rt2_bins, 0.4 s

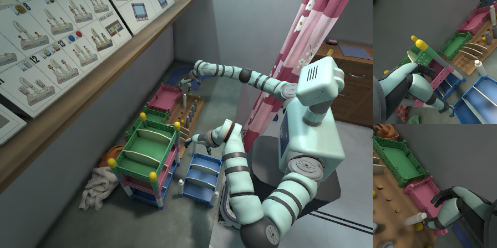R 689 -284 175, -1 0 -100, 99 15 -1, 38, tips 13 14 104, 20 64 105, 6 64 105. L 470 212 303, 0 0 -100, -100 8 0, 81, tips 13 10 103, 20 -89 104, 6 -90 105. Base. Camera 412 619 935, 18 -63 -76, -95 -30 3

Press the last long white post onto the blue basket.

0 129 127 119 129 127 117 137 128 128 128 128 128 128 128 128 128 128 128 128 128 128 128 0 128 128 128 128 128 128 128 128 128 128 128 128
